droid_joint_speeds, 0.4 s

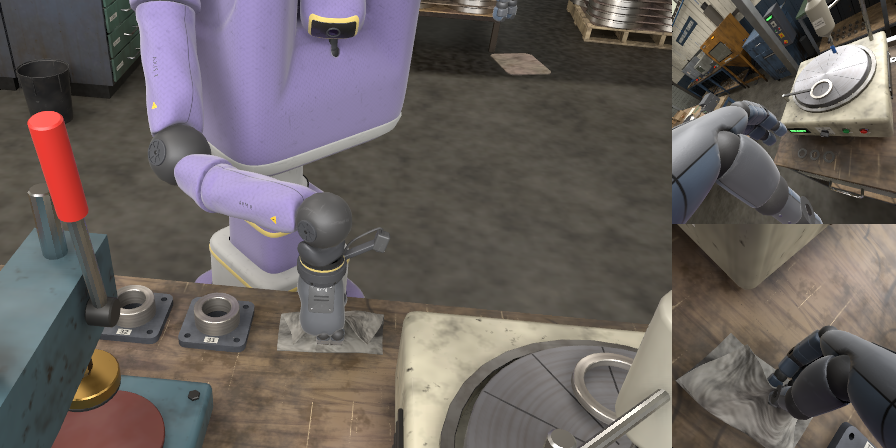R joints 34 20 -18 74 25 -99 53, 496 -281 45, -44 39 -81, 61 -54 -59, 0, tips 17 33 106, 26 42 107, 7 42 107. L joints 100 -1 -62 86 55 -112 72, 476 -45 477, -1 0 -100, -100 0 1, 83, tips 17 11 104, 26 -92 107, 7 -92 107. Torso joints 451. Camera 1016 -769 718, -60 56 -57, 65 76 6

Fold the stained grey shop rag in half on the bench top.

[0.08, -0.05, -0.01, -0.35, 0.03, 0.14, -0.13, 1.00, 0.000, 0.000, 0.000, 0.000, 0.000, 0.000, 0.000, 0.000, 0.000, 0.00, 0.00, 0.00, 0.00, 0.00, 0.00, 0.00, 0.00, 0.000, 0.000, 0.000, 0.000, 0.000, 0.000, 0.000, 0.000, 0.000, 0.000]
